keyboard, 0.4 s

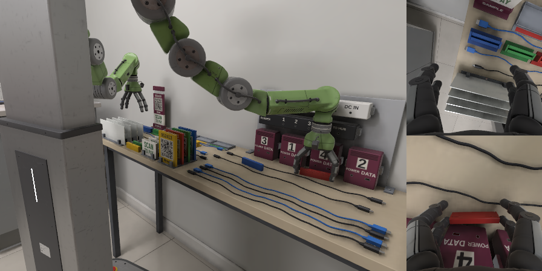R 400 340 806, 2 100 3, -85 0 53, 96, tips 18 -56 147, 18 56 148, -18 57 148, -18 -57 148. L -388 224 1393, 0 100 2, 89 1 -46, 126, tips 18 74 147, 18 -74 147, -18 -74 147, -18 74 147. Base. Camera 367, 1 26 97, 100 -2 0

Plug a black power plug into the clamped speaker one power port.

R> x21 thumb 0 6 0 index 0 -6 0 middle 0 -7 -1 ring 0 7 -1
